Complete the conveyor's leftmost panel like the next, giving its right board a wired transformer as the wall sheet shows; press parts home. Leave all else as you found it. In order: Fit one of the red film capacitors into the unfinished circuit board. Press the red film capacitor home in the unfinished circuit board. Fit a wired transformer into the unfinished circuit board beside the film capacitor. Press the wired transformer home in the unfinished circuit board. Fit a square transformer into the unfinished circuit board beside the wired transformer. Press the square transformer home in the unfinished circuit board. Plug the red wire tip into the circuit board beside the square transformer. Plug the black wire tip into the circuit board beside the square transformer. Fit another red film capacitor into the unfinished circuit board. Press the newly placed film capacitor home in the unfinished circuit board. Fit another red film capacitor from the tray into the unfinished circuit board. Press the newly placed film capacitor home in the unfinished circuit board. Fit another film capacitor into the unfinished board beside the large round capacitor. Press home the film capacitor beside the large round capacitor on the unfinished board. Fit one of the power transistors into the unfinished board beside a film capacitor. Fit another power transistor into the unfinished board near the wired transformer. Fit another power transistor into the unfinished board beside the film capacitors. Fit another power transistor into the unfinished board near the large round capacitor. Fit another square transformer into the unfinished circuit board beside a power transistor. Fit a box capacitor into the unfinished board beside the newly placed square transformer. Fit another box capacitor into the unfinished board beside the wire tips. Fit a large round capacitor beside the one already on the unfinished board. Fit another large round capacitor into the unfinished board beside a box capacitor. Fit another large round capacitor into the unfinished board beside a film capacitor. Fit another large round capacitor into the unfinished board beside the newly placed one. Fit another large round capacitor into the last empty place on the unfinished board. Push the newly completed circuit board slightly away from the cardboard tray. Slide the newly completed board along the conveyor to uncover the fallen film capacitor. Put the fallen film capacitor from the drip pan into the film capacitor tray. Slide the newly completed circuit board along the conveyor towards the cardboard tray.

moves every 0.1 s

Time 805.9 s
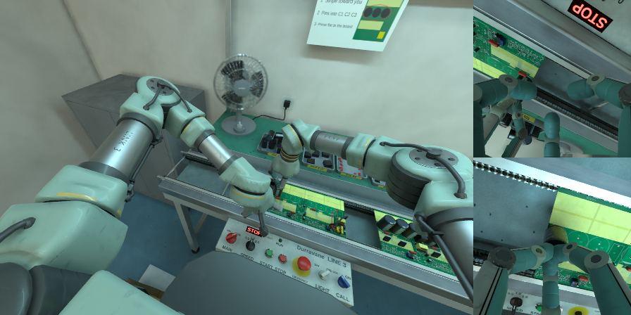C543 R546635358498600506581505442000t500495643i502504643m493502643e591558294 L525630332526588539426544449036t500526633i523487632m478487633e466546338 E522542

R502518496t500533473
hold
R502519496
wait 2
R502515495
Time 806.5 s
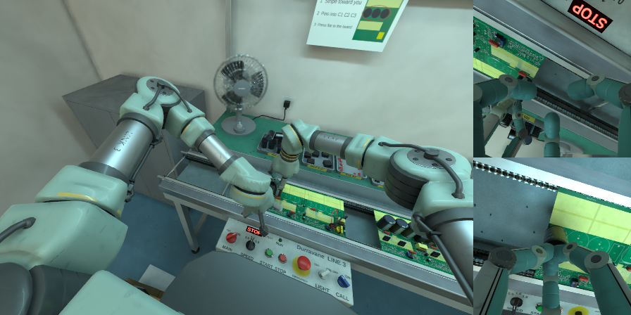C543 R546635359498600506581505442000t500495643i502504643m493502643e590559295 L526630332525588539426544449036t500526633i523487632m478487633e466546339 E522542

R502511495
R502508495i461475453
R502505495
R502502495m542478454
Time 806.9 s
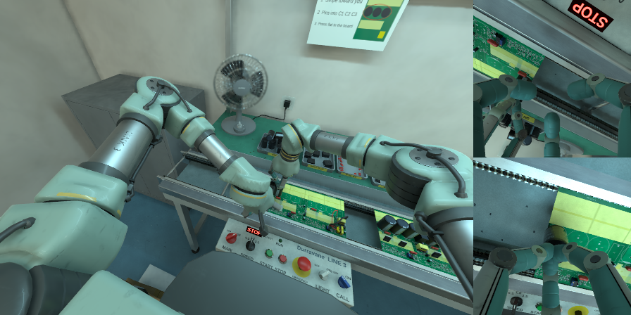C543 R546635358498600505581505442000t500495643i502504644m493502644e591558294 L525630332525588539426544449036t500526633i523487632m478487633e465546338 E522542

R502498495
R502490495t500534472i461475451m542479453
R502484496m542479451
R502487497
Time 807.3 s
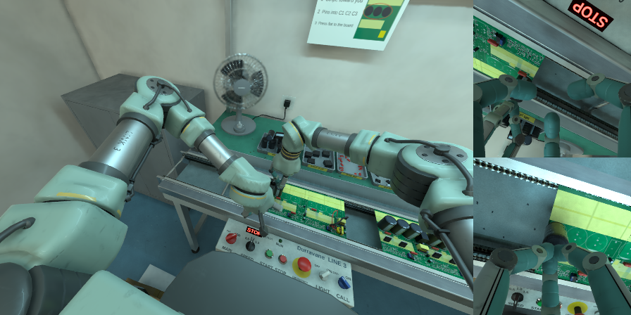C543 R545632357498600505582505442000t500495644i501505645m493501645e592555293 L525630331525588539426544449036t500526633i523487632m478487633e465545337 E522542

Rt500533471i462474450
hold
R502501497 L501500497t500502500i502499500m498499500
R503492494t500527477i468477460m537482461 L499489497499497499500t500508503i509495506m491495506
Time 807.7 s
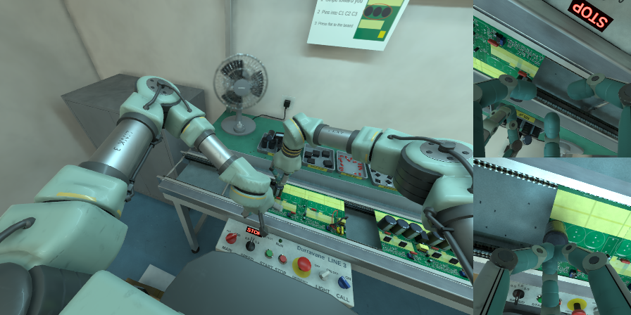C543 R545630357498600505582505442000t500495644i501505645m493501645e592554293 L525630331525588539426544449037t500526633i523487632m477487633e466545337 E522542

R506478491t500510492i486487485m519493485 L496473497496492497500t500512509i514492513m485491513
R511472484t500491501i509500500m497506500 L492469499492484495500t500525513i520489512m480488512
R517476476t500487502i516504502m491510502 L487477499489476494500t500528510i524486508m476486508
R522484470499501500500t500488502 L484487499487471493500t500527505i525485503m475486503
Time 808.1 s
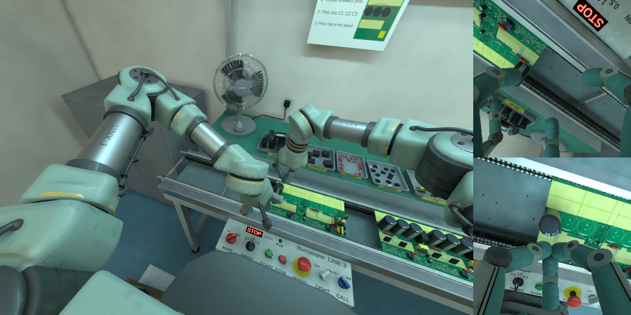C543 R548621353498600505582505442004t500489644i508504644m491504644e598547291 L522621331524590536439543434083t500550645i542476645m457475646e460540337 E522542

R525488468t500493502i510504503m493506503 L483490500486469493500t500527501i526485501m474486501
R525488467i503502501 L483490500487468494500t500524500i521488500m479488500
R525488467499501499500m499500500 L482490500487468495500
R525488467t500501500i499500500m500499500 L483490499488468495500i505497500
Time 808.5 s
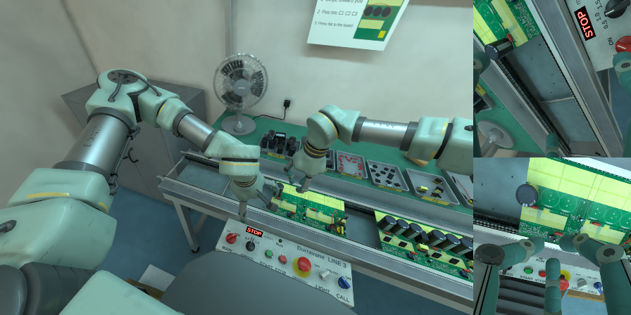C543 R557616341498600505581504441021t500481646i517508647m484510647e611542283 L515616330518594529475533409142t500580647i570459646m430459647e450541336 E522542

R525488466i499500500m501499500 L483490499488468495500
R524488466498501500500m501499500 L483490499488468496500
R525488467t500501500i499500500 L483490500489467497500
R525488468i499500500 L483490500489467498500
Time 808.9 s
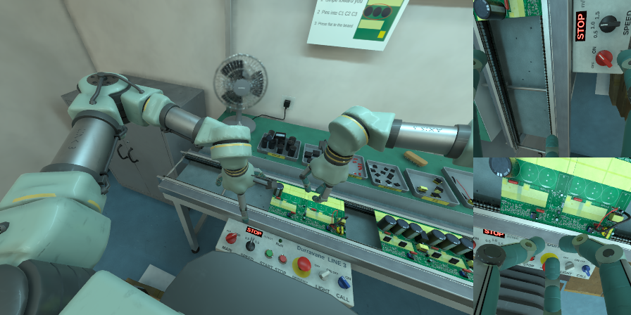C543 R564611331499600504580503440020t500482646i516508647m485509647e622538274 L508613330514596522511521403142t500582647i571459647m428459647e442542335 E522542

R525488468499501500500i498500500m501499500 L483491500490467498500
R524487467499501499500 L484491499490467499500
R524487467i499500500 L483490499491466500500
R525487467 L483489499491466501500
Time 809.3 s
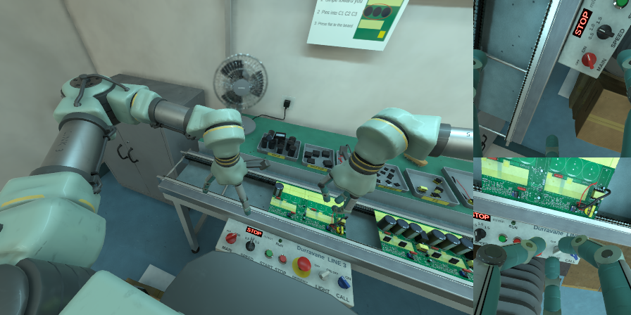C543 R573606317499600503580502440017t500483646i514508647m486509647e631534264 L500609330508599513556506418142t500582647i571459647m428459647e435543333 E522542

R525488468498501500500 L483490499492466501500
R525488468 L484490499492467501500
R525488468 L484490499492467502500
R522489472 L486491500494471502500
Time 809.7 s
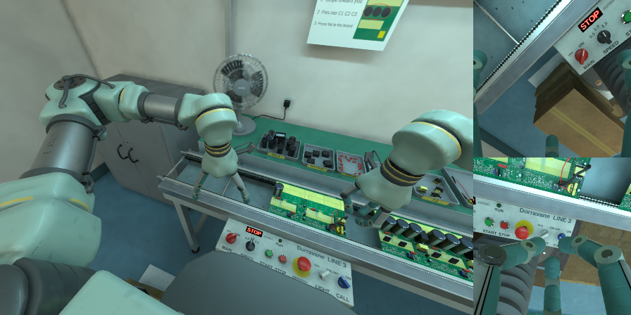C543 R582601306499600501579501439017t500483646i514508647m486508647e639531252 L493604330503600505586500449142t500582647i571459647m428459647e430542331 E522542

R518492478499501499500 L489493499495476503500
R512495486 L494496499497485502500
hold
hold
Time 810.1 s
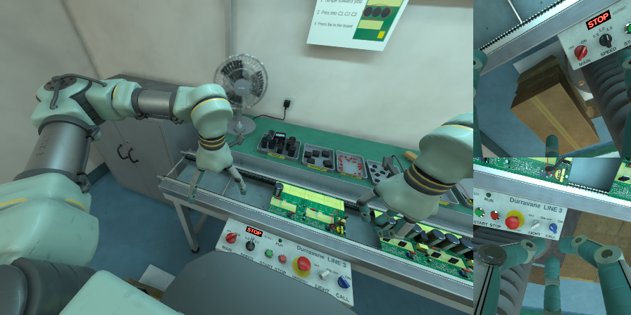C543 R586598300500600501579500438017t500483646i514508647m486508647e642530245 L489602330500600501595500470142t500582647i571459647m428459647e427542330 E522542

hold
L503501499
hold
R503501500
L503501498
